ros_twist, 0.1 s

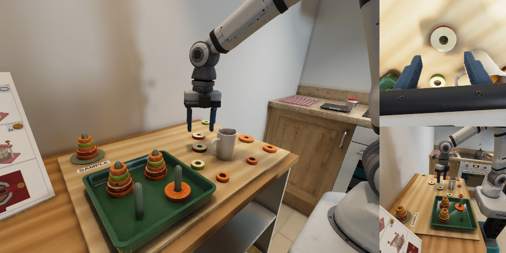R 511 96 98, -1 0 -100, -57 -82 0, 63. Base. Camera 120 501 306, 69 -63 -34, -66 -75 4

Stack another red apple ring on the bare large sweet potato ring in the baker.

twist: {linear: {x: 0.010, y: -0.020, z: -0.108}, angular: {x: 0.02, y: 0.02, z: 0.05}}
gripper: {position: 0.063}
cmd_vel: {linear: {x: 0.000, y: 0.000}, angular: {z: 0.00}}
